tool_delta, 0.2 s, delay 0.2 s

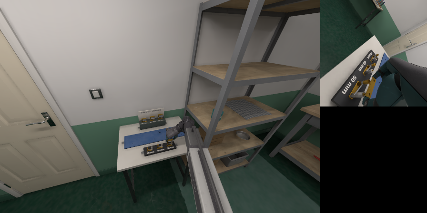R 81 695 591, -7 96 26, -97 0 -26, 25, tips 15 15 122, 15 78 123, 7 32 71, -8 28 65, -16 31 57. Base. Camera 783, 0 53 85, 100 0 0

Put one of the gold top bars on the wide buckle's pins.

R502500504500499498485t501509499i501493500m500500500r500500499l501500501
